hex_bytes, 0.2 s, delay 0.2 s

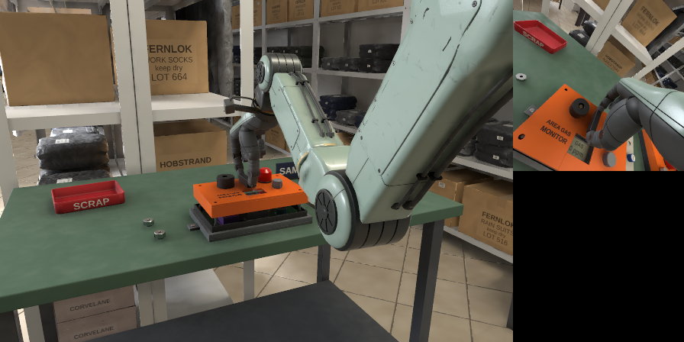R -24 269 886, 0 100 0, -40 0 92, 30, tips 20 23 149, 20 89 150, 8 54 76, -13 51 68. Base. Camera 367, 0 28 96, 100 0 0

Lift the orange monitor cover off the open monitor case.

8368B776B800800800DF2800800800800800800800800800800800800800800800
